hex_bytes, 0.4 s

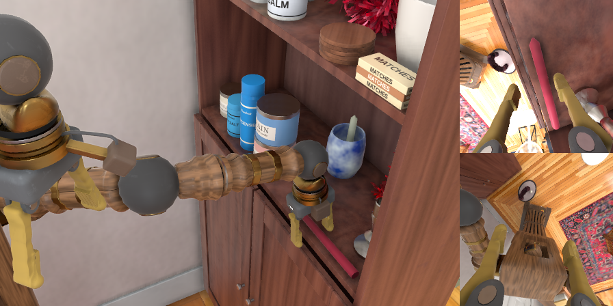R -183 383 342, 0 100 0, -35 0 -94, 100. L 173 739 671, 15 99 7, 89 -16 43, 62. Camera 1697, 0 62 79, 100 0 0

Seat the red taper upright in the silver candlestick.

8008008008008008000007F67FC867800800800617
